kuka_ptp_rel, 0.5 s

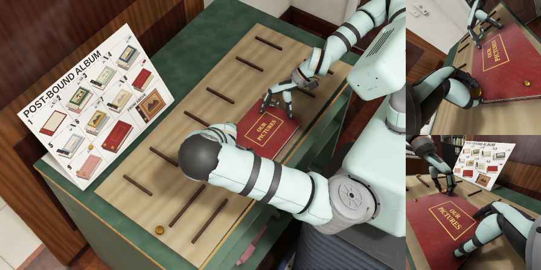R joints 68 73 -78 131 50 -34 97, 412 -83 48, -19 54 -82, 94 34 1, 53, tips 13 -8 104, 13 78 107, 6 36 62. L joints 124 55 -134 120 24 -10 90, 456 92 51, 2 -2 -100, -50 87 -3, 17, tips 12 -24 104, 21 -54 106, 5 -54 105. Torso joints 201. Base. Camera -5 711 1226, 38 -42 -82, -80 -60 -6

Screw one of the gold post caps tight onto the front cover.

R: PTP_REL {A1 -0.06, A2 0.04, A3 0.06, A4 0.16, A5 -0.12, A6 -0.12, A7 0.15}
R: GRIP(53.4)
R: SET_index({index_x 0.8, index_y 1.1, index_z -0.8})
L: PTP_REL {A1 -5.95, A2 -9.53, A3 5.04, A4 -26.65, A5 -43.92, A6 62.97, A7 -37.06}
L: GRIP(2.0)
L: SET_thumb({thumb_x -0.2, thumb_y -2.7, thumb_z -1.9})
L: SET_middle({middle_x 0.0, middle_y 1.6, middle_z -0.2})
